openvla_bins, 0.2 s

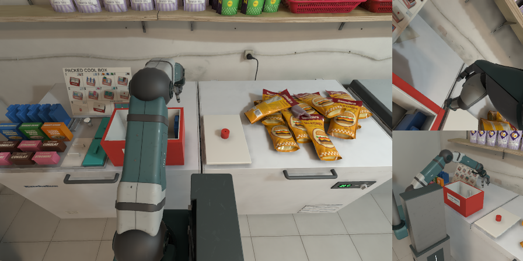R -92 -185 994, 5 67 74, 0 -74 67, 36, tips 15 12 124, 15 82 125, 6 43 75. Base. Head -90 48. Camera 865, 0 -67 -74

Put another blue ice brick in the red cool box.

128 119 134 128 128 128 95 128 128 128 128 128 128 128 128 128 128 128 128 128 128
